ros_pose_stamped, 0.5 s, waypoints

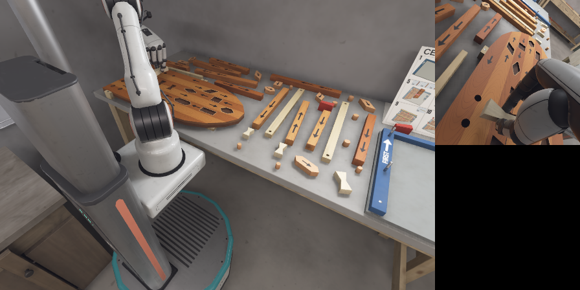R 435 369 954, 0 0 -100, -5 -100 0, 2, tips 21 51 177, 22 84 178, 9 64 89, -14 60 80, -31 60 72. Base. Camera -265 -478 1409, 59 42 -69, 57 -82 -1
pose: {position: {x: 0.4355, y: 0.3694, z: 0.9539}, orientation: {x: 1.000, y: -0.026, z: -0.001, w: 0.001}}
gripper: {position: 0.0019}
thumb: {thumb_x: 0.0213, thumb_y: 0.0508, thumb_z: 0.1765}
index: {index_x: 0.0223, index_y: 0.0843, index_z: 0.1780}
middle: {middle_x: 0.0093, middle_y: 0.0635, middle_z: 0.0894}
ring: {ring_x: -0.0140, ring_y: 0.0600, ring_z: 0.0797}
little: {little_x: -0.0311, little_y: 0.0596, little_z: 0.0724}
base: {forward: 0.0000, left: 0.0000, turn_left: 0.000}

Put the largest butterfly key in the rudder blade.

pose: {position: {x: 0.4064, y: 0.4520, z: 0.9521}, orientation: {x: 1.000, y: 0.004, z: -0.001, w: -0.002}}
gripper: {position: 0.0004}
thumb: {thumb_x: 0.0231, thumb_y: 0.0645, thumb_z: 0.1725}
index: {index_x: 0.0243, index_y: 0.0718, index_z: 0.1738}
middle: {middle_x: 0.0093, middle_y: 0.0635, middle_z: 0.0892}
ring: {ring_x: -0.0142, ring_y: 0.0603, ring_z: 0.0793}
little: {little_x: -0.0302, little_y: 0.0588, little_z: 0.0723}
